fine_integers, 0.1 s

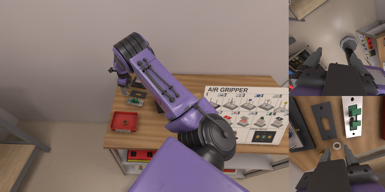R 567 -432 47, 0 0 -100, -42 91 0, 46. L 403 427 509, 0 0 -100, 0 -100 0, 94. Base. Head -50 49. Camera 100 -59 670, 41 -50 -76, -77 -64 0
56747,-43229,4681,6720,-30654,0,4564,40320,42697,50896,31413,-2,3,9400,0,0,0,-8776,8638

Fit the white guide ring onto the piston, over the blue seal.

56758,-43232,2965,6718,-30655,-3,4564,40306,42679,50906,31413,1,11,9400,5,1,1,-8753,8638
